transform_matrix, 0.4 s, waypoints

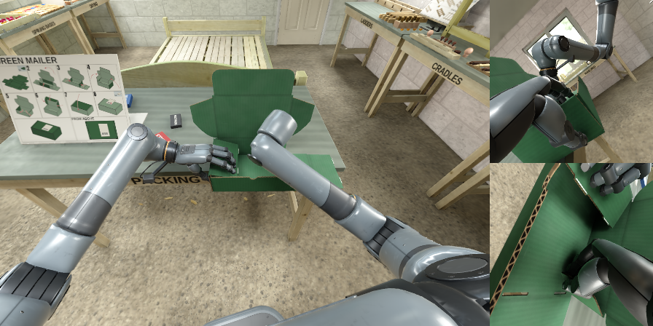R 551 -238 802, 11 -61 -78, 67 63 -40, 0, tips 17 34 124, 24 50 124, 6 48 121, -13 47 118. L 517 -44 828, -14 -56 -82, 20 80 -57, 74, tips 17 -4 124, 28 -94 125, 6 -95 125, -17 -91 121. Base. Head -15 48. Camera 123 -19 1304, 65 -17 -74, -26 -97 0
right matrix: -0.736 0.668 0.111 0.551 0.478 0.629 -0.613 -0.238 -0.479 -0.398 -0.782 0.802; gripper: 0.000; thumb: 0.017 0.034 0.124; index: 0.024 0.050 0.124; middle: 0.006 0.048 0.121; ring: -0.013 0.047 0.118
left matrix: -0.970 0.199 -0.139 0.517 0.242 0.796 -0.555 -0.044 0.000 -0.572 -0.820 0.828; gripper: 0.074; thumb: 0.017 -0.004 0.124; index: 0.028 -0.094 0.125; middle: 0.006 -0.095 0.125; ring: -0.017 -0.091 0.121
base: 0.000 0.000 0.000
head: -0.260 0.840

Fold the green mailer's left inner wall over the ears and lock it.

right matrix: -0.752 0.655 0.068 0.549 0.478 0.614 -0.628 -0.241 -0.453 -0.440 -0.775 0.785; thumb: 0.021 0.067 0.110; index: 0.023 0.036 0.117; middle: 0.006 0.047 0.121; ring: -0.013 0.049 0.119
left matrix: -0.970 0.213 -0.117 0.519 0.242 0.852 -0.464 -0.043 0.001 -0.478 -0.878 0.821; gripper: 0.064; thumb: 0.017 -0.010 0.124; index: 0.028 -0.089 0.125; middle: 0.006 -0.093 0.125; ring: -0.017 -0.088 0.121
